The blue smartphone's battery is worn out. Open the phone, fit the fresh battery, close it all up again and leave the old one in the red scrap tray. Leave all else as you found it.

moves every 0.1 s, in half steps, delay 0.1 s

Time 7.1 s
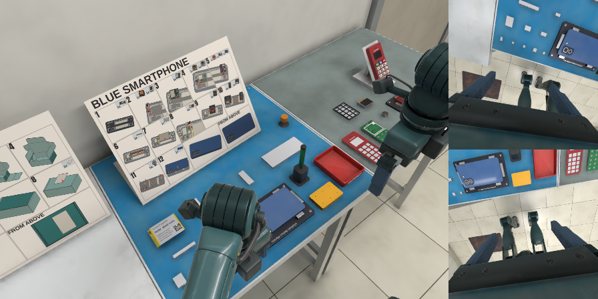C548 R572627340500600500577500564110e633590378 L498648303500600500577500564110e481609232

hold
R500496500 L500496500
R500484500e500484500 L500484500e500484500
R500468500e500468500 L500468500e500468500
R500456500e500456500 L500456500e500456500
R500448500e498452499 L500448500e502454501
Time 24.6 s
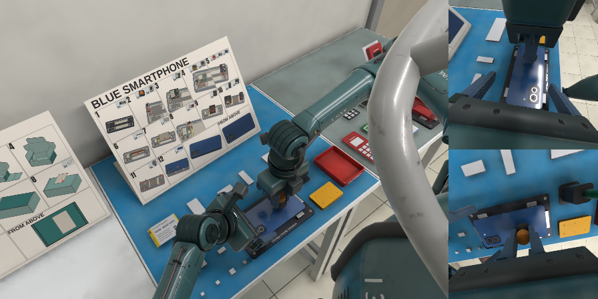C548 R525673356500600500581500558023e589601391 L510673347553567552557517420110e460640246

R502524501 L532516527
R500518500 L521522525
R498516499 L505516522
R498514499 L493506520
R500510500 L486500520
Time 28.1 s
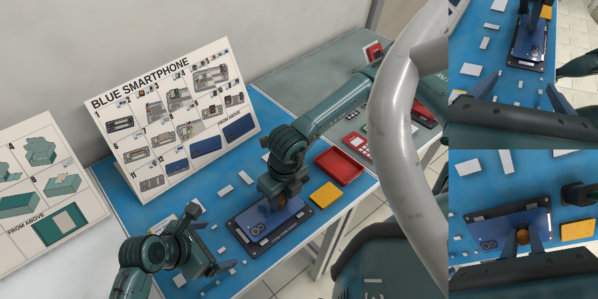C548 R525676356500600500581500558023e589603391 L487672329552575541558504419100e451632232

R476480553 L489500491493500499500
R456492581
R446496593 L500502500
R449496595
R473498598
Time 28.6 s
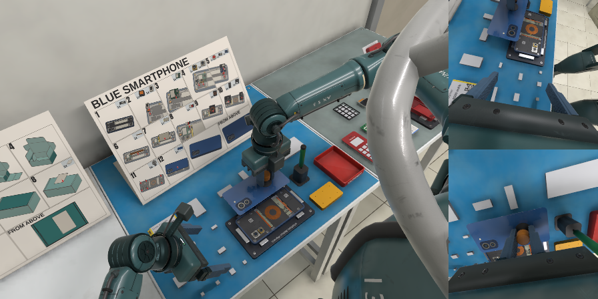C548 R515672377500600500581500558023e586600392 L485672327552576538559500419100e450630231

R505504600
R545510593e546488502
R574512580
R586510572
R587510568
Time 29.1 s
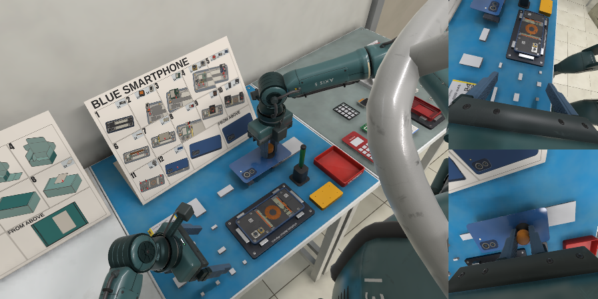C548 R524674398500600500581500558023e594598392 L485672327552576538559500419100e450630231

R578520563
R566532552
R544534534
R523528516
R506516505
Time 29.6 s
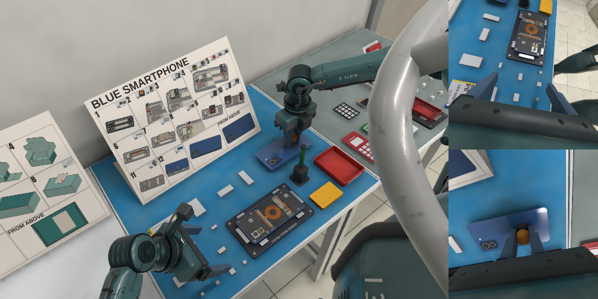C548 R541681411500600500581500558023e607598390 L485672327552576538559500419100e450630231

R500510500500500500515
R500504500500500500509
R501502498
hold
hold
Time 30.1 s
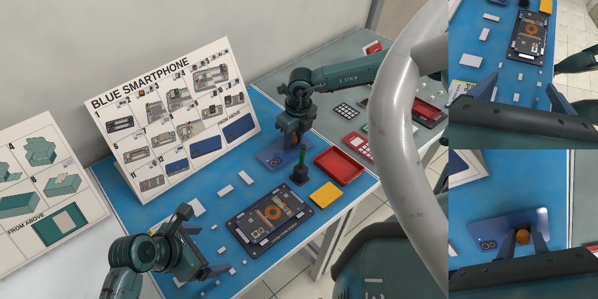C548 R541683411500600500581500558032e607599389 L485672327552576538559500419100e450630231

hold
R500496500
R500480500
R500458497
R501430493
R503408487
R502398473
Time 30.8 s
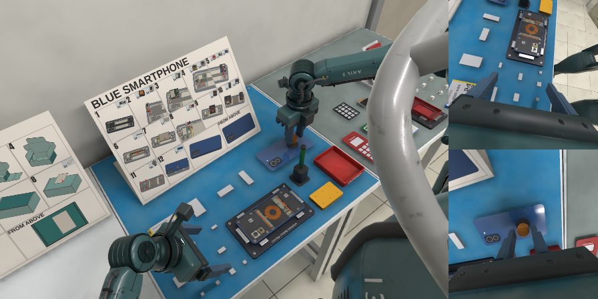C548 R541674410500600500581500558032e610596389 L485672327552576538559500419100e450630231

R500404456
R500420435
R501440418
R500468406e510488498
R500492406e503490500
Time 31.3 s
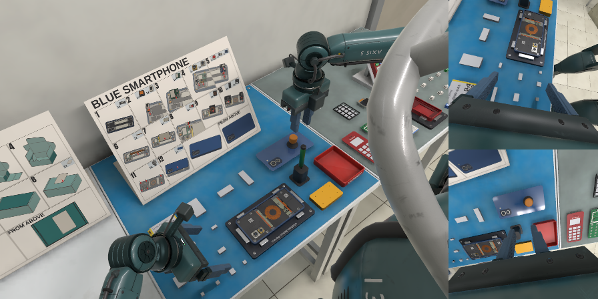C548 R542651394500600501581500558032e617590387 L485672327552576538559500419100e450630231

R500504432
R499504460
R499502483
hold
hold
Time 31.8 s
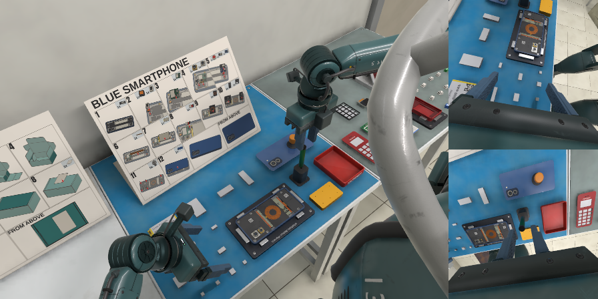C548 R542651382500600500581500558032e616590387 L485672327552576538559500419100e450630231

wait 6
R501498498
hold
hold
hold
R500518500
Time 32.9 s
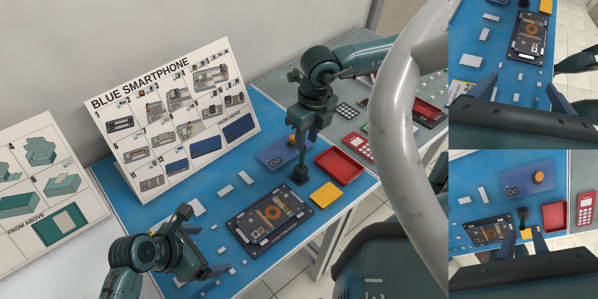C548 R542650381500600500581500558032e616590387 L485672327552576538559500419100e450630231

R500538500
R502560501498500499500
R502574501
R502576501498500499500
R500566500
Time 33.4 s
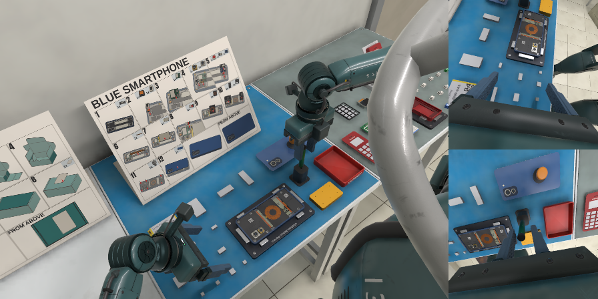C548 R542662382501600499581500558032e615593388 L485672327552576538559500419100e450630231

R500548500
R500528500501500498500
R500512500
R500504500500500500500
hold
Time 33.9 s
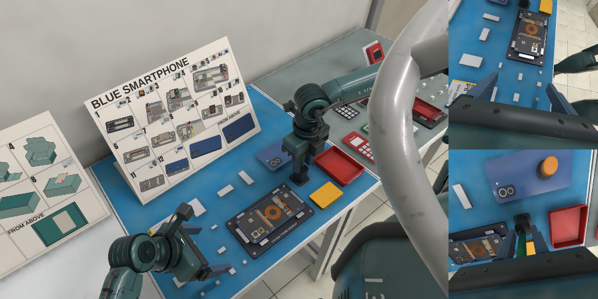C548 R542673382502600499581499558032e612596388 L485672327552576538559500419100e450630231

R500500500500500500468
hold
hold
hold
hold
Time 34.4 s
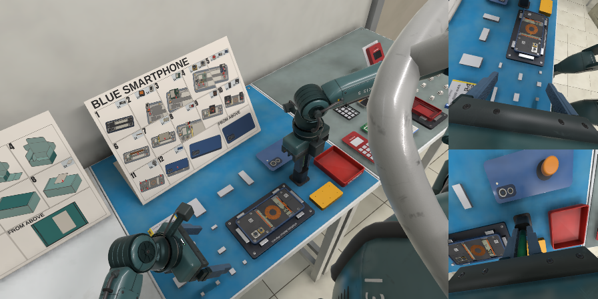C548 R542673382502600499581499558014e613596388 L485672327552576538559500419100e450630231

hold
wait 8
R500480500
R500458500
R498438499
R491432495
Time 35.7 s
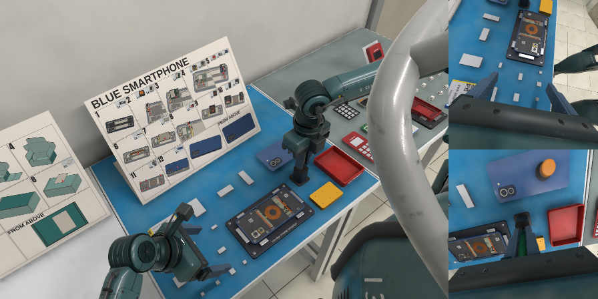C548 R542669382502600499581499558012e613595388 L485672327552576538559500419100e450630231

R463450482502500501500
R438474469500500503500
R443492471500500503500e443496515
R467498483e465498507
R488500493e487500503
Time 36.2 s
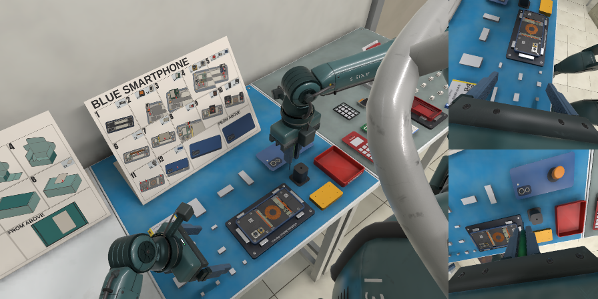C548 R532659377501600500581500558012e605593391 L485672327552576538559500419100e450630231

hold
R498500499
hold
hold
hold
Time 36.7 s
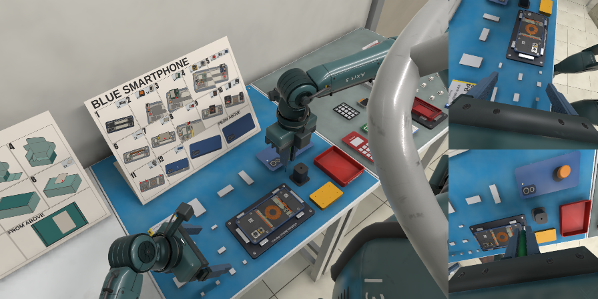C548 R531659376500600500581500558012e604593391 L485672327552576538559500419100e450630231

hold
R497500495500520500500
R490500487500538500500
R478500479500546500500
R468504470500548500500
R460506464500548500500
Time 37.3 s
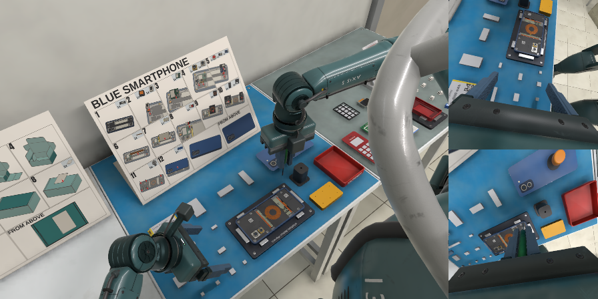C548 R527659372500600500595500531012e598594392 L485672327552576538559500419100e450630231

R455508457500548500500
R449510452500546500500
R446512449500546500500
R446514449500548503500e430512493
R449514452500548503500
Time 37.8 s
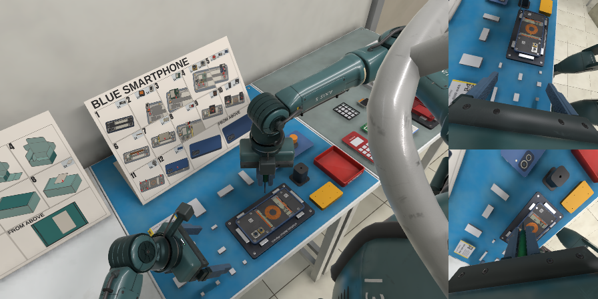C548 R513662359500600500599500488012e580598391 L485672327552576538559500419100e450630231

R449514455500548500500
R451514456500548500500
R456512463500548500500
R465510470499548502500
R475510479499548502500
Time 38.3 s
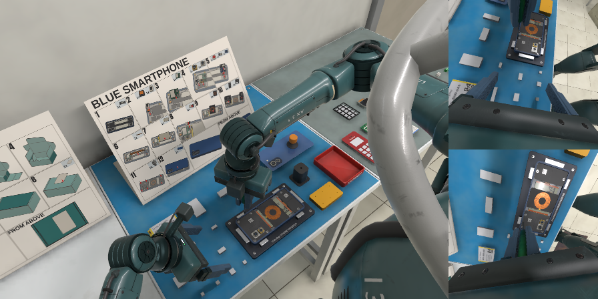C548 R502665349500600500587500451012e567602388 L485672327552576538559500419100e450630231

R484508484500546500500
R491504492500546500500
R497500497502548501500
R502500501502548501500
R502500501500544500500
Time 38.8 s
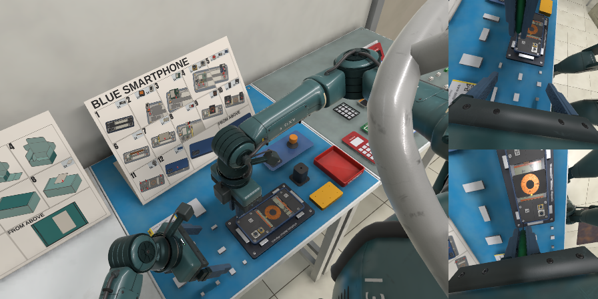C548 R499666347500600500558501419012e563605386 L485672327552576538559500419100e450630231

R500500500500528500500
hold
hold
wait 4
R500502500
R500504500500502500500
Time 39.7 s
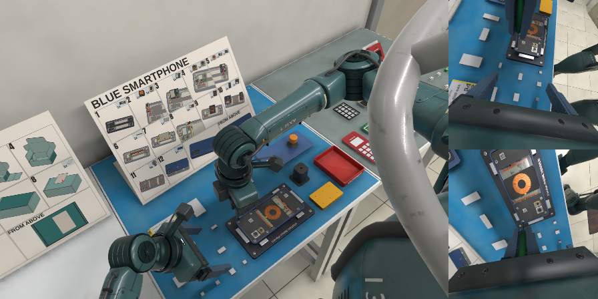C548 R499666347500600501544501410012e563606386 L485672327552576538559500419100e450630231

R500508500
R500512500
hold
R501504498500506500500
R500502500500544500500
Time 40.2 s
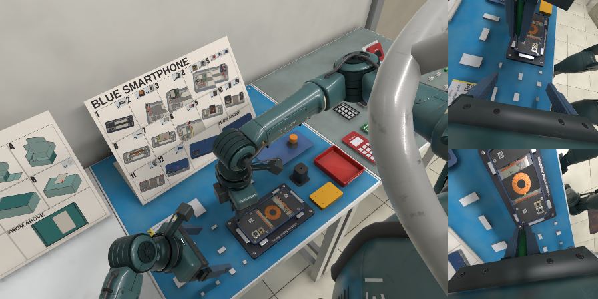C548 R499668347500600501543501410012e563607386 L485672327552576538559500419100e450630231

R500500500500584500500e503506500
R500500500497604500500
R500502500499608502500
R500502503500610500500
R500502503500610500500
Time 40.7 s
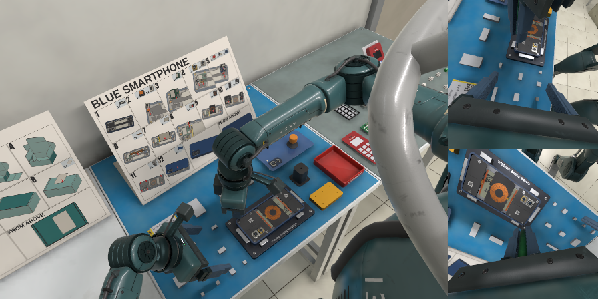C548 R499668347500600500466500406012e564610385 L485672327552576538559500419100e450630231

R500502503500610500500
R502502501500610500500
R503502500500608500500e504512498
R503502500500608500500
R503502500500608500500
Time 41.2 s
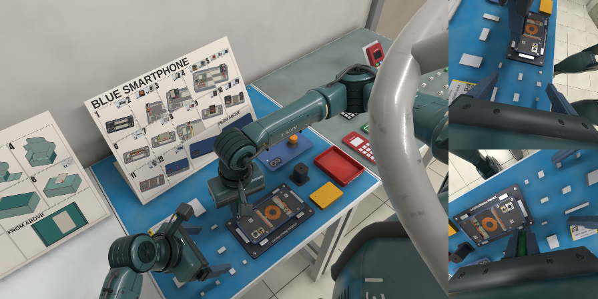C548 R499668347499600500405500468012e565613384 L485672327552576538559500419100e450630231

R503502500498606499500
R503502500498592499500
R503502500498572499500
R501502498500540500500
R501502498501514498500
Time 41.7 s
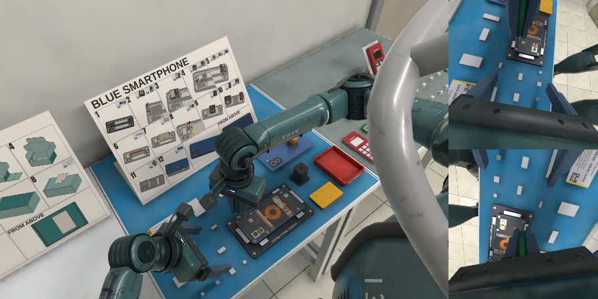C548 R500668347499600500414499551012e566617383 L485672327552576538559500419100e450630231

hold
hold
R500504500
R500506500498492499500
R500506500498450499500
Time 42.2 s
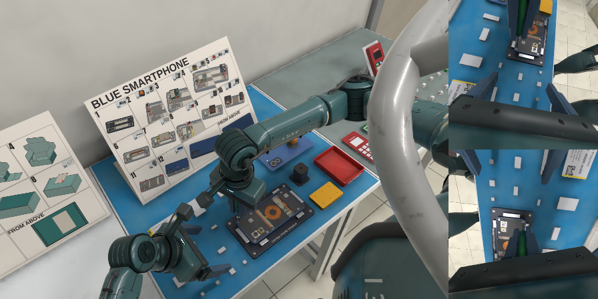C548 R500668347500600501417499556012e566618383 L485672327552576538559500419100e450630231

R500506500500406500500
R500506500500382500500
R500506500500376500500
R500506500501376498500
R500506500501376498500e491474505
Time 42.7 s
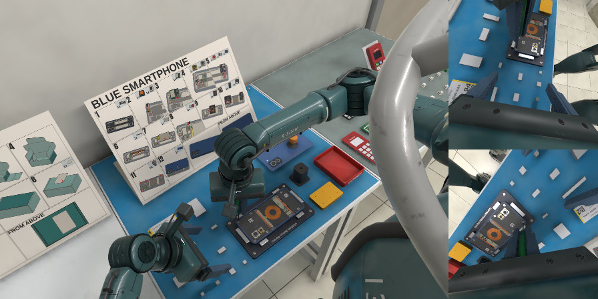C548 R499668347499600500404499472012e565613384 L485672327552576538559500419100e450630231

R500506500501374498500
R500506500498376499500
R500504500498376499500
R500504500500376500500
R501504498500376500500
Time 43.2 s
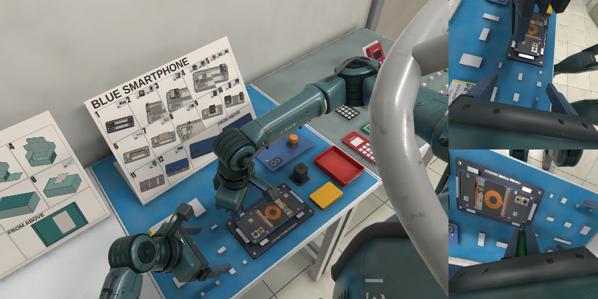C548 R499668347500600500472500404012e564609385 L485672327552576538559500419100e450630231

R501504498500376500500
R501504498500376500500
R501504498500376500500
R501504498501376498500
R501502498501376498500
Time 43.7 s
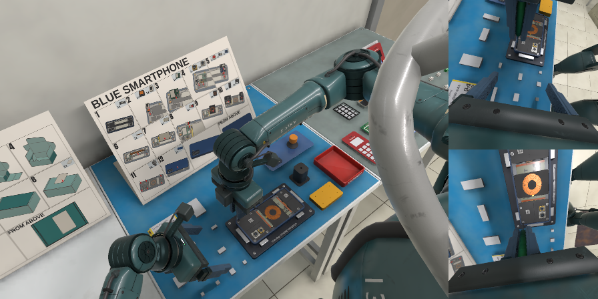C548 R499668347499600500573501432012e563605386 L485672327552576538559500419100e450630231

R501502498498374499500
R500502500498376499500e497480503
R502504501500376500500
R503504500500376500500
R502502501500376500500
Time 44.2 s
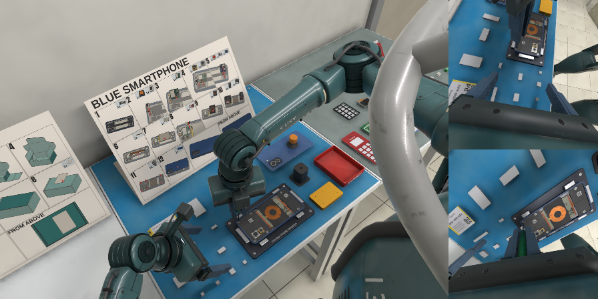C548 R500668347500600500594500535012e562600387 L485672327552576538559500419100e450630231

R502504501501378498500
R502504501501378498500
R502504501500380500500
R500504503500396500500
R499504502500420500500
